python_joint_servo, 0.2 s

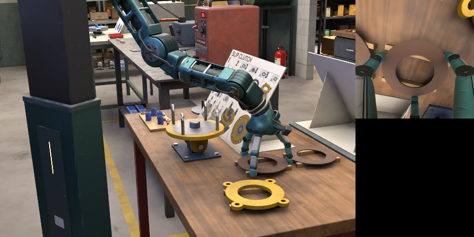R joints 80 28 51 27 -47 135, 204 -487 19, 0 0 -100, -67 74 0, 138, tips 0 -77 153, 67 39 154, -67 38 154. Torso joints 824. Base. Camera -868 -1098 529, 72 63 -29, 65 -76 -4
arm.servo_j([1.394, 0.487, 0.897, 0.475, -0.826, 2.361])
arm.gripper.move(0.138)
arm.move_thumb(0.000, -0.077, 0.153)
arm.move_index(0.067, 0.039, 0.154)
arm.move_middle(-0.067, 0.038, 0.154)
torso.move(0.824)
base.move(0.000, 0.000, 0.000)

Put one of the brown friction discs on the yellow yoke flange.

arm.servo_j([1.394, 0.488, 0.896, 0.475, -0.825, 2.361])
arm.gripper.move(0.122)
arm.move_thumb(0.000, -0.066, 0.156)
arm.move_index(0.051, 0.029, 0.157)
arm.move_middle(-0.051, 0.030, 0.157)
